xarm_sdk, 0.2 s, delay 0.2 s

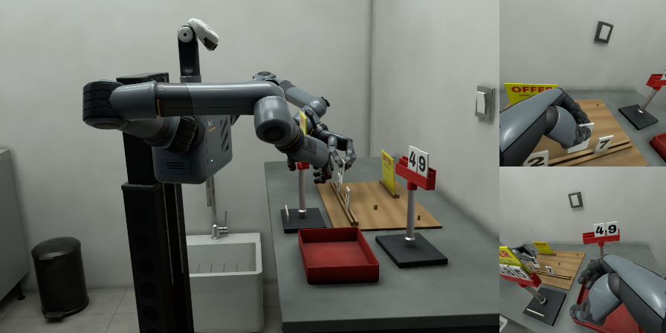R 447 -273 1086, -32 64 -70, 94 31 -15, 40, tips 17 18 124, 26 75 125, 6 75 124, -15 75 121. L 499 124 994, 20 -71 -67, -96 -27 0, 0, tips 17 -38 123, 24 -53 125, 6 -53 124, -13 -52 121. Base. Camera 640 -1351 1384, -28 92 -26, 96 28 -5
right.set_servo_cartesian([447.2, -273.5, 1086.2, -167.9, -44.1, 99.5])
right.set_gripper_position(354)
right.move_thumb(16.8, 18.5, 123.9)
right.move_index(26.1, 75.1, 124.8)
right.move_middle(5.6, 75.0, 124.4)
right.move_ring(-15.1, 75.4, 121.2)
left.set_servo_cartesian([499.1, 123.8, 994.0, 180.0, -47.7, -74.0])
left.set_gripper_position(0)
left.move_thumb(17.0, -37.9, 123.2)
left.move_index(24.0, -53.4, 125.2)
left.move_middle(5.6, -53.1, 123.7)
left.move_ring(-13.0, -51.6, 120.9)
base.move(0.0, 0.0, 0.0)

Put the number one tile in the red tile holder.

right.set_servo_cartesian([447.1, -273.7, 1086.1, -167.9, -44.1, 99.5])
right.set_gripper_position(349)
right.move_thumb(16.8, 19.0, 123.4)
right.move_index(25.8, 74.3, 124.8)
right.move_middle(5.6, 74.3, 124.3)
right.move_ring(-14.7, 74.6, 121.1)
left.set_servo_cartesian([521.2, 69.0, 1061.9, 180.6, -47.3, -73.5])
left.set_gripper_position(4)
left.move_thumb(19.5, -55.6, 116.7)
left.move_index(23.1, -40.7, 120.1)
left.move_middle(5.6, -50.1, 121.7)
left.move_ring(-13.0, -49.3, 119.9)
